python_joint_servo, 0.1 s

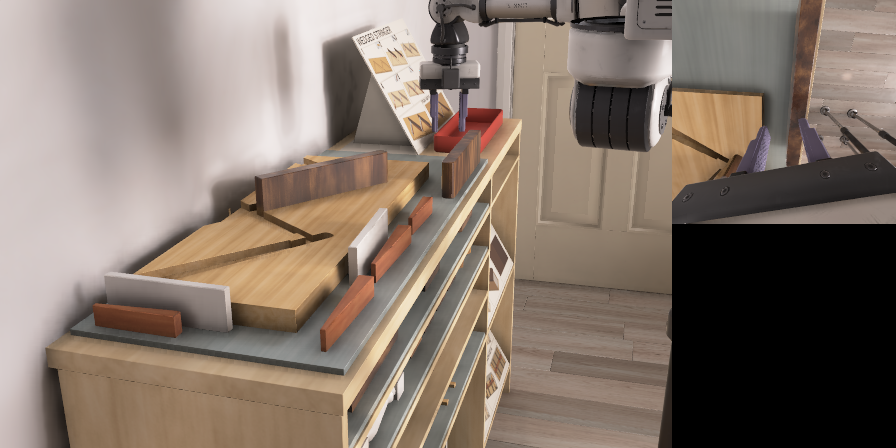R joints 100 105 -92 89 -75 88 61, 557 -458 124, 0 1 -100, -96 -29 -1, 41. Torso joints 611. Base. Camera 227 1092 477, 33 -89 -33, -94 -33 -3
arm.servo_j([1.754, 1.828, -1.613, 1.548, -1.307, 1.533, 1.062])
arm.gripper.move(0.041)
torso.move(0.611)
base.move(0.000, 0.000, 0.000)

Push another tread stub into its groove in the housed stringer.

arm.servo_j([1.779, 1.826, -1.645, 1.514, -1.309, 1.514, 1.224])
